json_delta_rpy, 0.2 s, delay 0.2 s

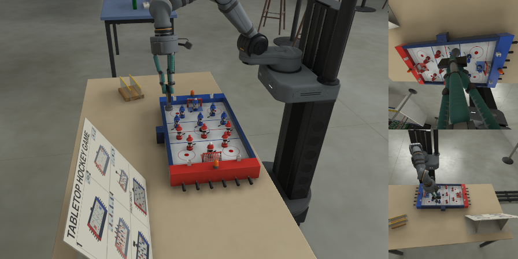R 601 168 190, -4 25 -97, 55 -80 -23, 19. Base. Camera 703 1269 739, -15 -82 -55, -98 17 1

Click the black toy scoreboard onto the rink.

{"arm": {"position": {"x": 9.7, "y": 17.5, "z": -14.9}, "rotation": {"roll": 0.1, "pitch": 0.3, "yaw": -1.5}, "grip": 0.09}}
